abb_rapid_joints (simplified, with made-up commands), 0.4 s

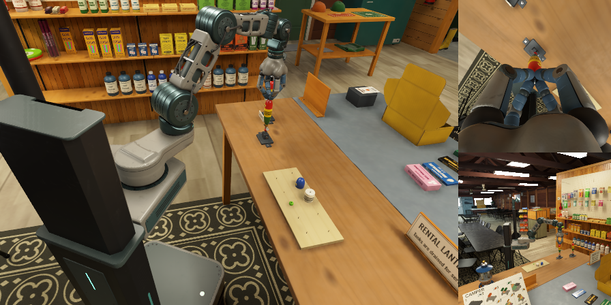R joints 15 16 30 75 -1 74 117, 607 -270 1009, 0 1 -100, -84 -54 0, 8, tips 0 -14 157, 14 0 157, 0 14 157, -14 0 157. Torso joints 590. Base. Camera -453 -452 1505, 76 25 -60, 33 -94 2
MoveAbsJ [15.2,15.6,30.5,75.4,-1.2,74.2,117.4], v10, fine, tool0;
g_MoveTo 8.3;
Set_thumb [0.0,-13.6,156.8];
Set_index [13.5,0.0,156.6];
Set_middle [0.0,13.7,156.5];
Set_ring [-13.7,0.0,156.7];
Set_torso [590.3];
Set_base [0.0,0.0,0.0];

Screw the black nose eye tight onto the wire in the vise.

MoveAbsJ [10.4,21.9,31.5,73.9,0.1,74.6,155.8], v80, fine, tool0;
g_MoveTo 0.0;
Set_thumb [0.0,-3.8,151.8];
Set_index [-3.3,1.0,146.9];
Set_middle [-1.0,-2.5,146.6];
Set_ring [4.0,1.0,146.7];
